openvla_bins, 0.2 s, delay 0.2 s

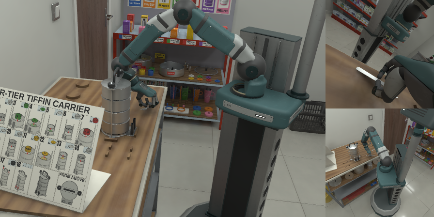R -63 0 1548, 4 85 52, 95 13 -29, 1, tips 18 32 107, 20 52 108, 7 44 68. Base. Camera 1620, 6 -89 -45

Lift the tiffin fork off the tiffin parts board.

128 126 127 128 128 128 1 128 128 128 128 128 128 128 128 128 128 128 128
